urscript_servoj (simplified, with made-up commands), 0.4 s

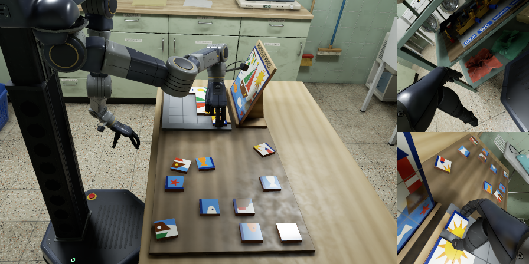R joints -12 72 -83 47 59 -105 147, 518 21 871, 0 18 -98, 1 -98 -18, 63, tips 14 8 124, 24 86 126, 6 86 126, -10 42 60, -22 40 54. L joints 72 -15 31 50 52 -61 -139, 104 289 506, 0 0 -100, -100 0 0, 96, tips 15 12 123, 21 -106 124, 4 -106 125, -13 -107 122, -28 -104 102. Torso joints 603. Base. Camera 363 -1002 1541, 7 81 -59, 100 -5 5
right: servoj([-0.2098, 1.2610, -1.4570, 0.8138, 1.0223, -1.8329, 2.5718])
right: rq_move(86)
right: set_thumb([0.014, 0.008, 0.124])
right: set_index([0.024, 0.086, 0.126])
right: set_middle([0.006, 0.086, 0.126])
right: set_ring([-0.010, 0.042, 0.060])
right: set_little([-0.022, 0.040, 0.054])
left: servoj([1.2626, -0.2584, 0.5390, 0.8739, 0.9081, -1.0580, -2.4289])
left: rq_move(0)
left: set_thumb([0.015, 0.012, 0.123])
left: set_index([0.021, -0.106, 0.124])
left: set_middle([0.004, -0.106, 0.125])
left: set_ring([-0.013, -0.107, 0.122])
left: set_little([-0.028, -0.104, 0.102])
set_torso([0.603])
set_base([0.000, 0.000, 0.0000])

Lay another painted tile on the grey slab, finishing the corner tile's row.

right: servoj([-0.2755, 1.2698, -1.4313, 0.7256, 1.0261, -1.8087, 2.5526])
right: rq_move(85)
right: set_thumb([0.015, 0.007, 0.124])
right: set_ring([-0.010, 0.041, 0.064])
right: set_little([-0.022, 0.040, 0.058])
set_base([0.000, 0.000, 0.0002])
